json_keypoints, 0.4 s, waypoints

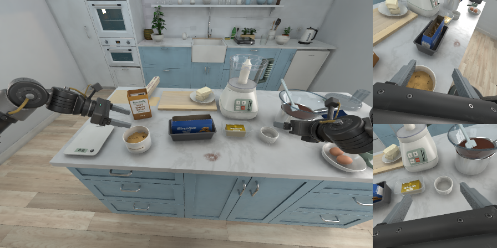R 573 -384 210, 82 0 -57, 0 -100 0, 105. L 574 275 211, 31 -76 -57, -93 -37 0, 80. Camera 133 5 579, 75 4 -66, 6 -100 0
{"right": {"points": [474.5, -384.6, 278.2, 572.8, -321.9, 209.7, 573.1, -446.5, 209.4]}, "left": {"points": [537.5, 365.7, 279.5, 528.1, 256.0, 210.5, 620.5, 293.1, 210.9]}}

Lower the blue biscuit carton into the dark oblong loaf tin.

{"right": {"points": [475.4, -385.0, 277.5, 573.6, -322.3, 209.0, 573.9, -446.9, 208.6]}, "left": {"points": [538.3, 364.9, 279.0, 529.1, 255.2, 210.0, 621.4, 292.4, 210.4]}}
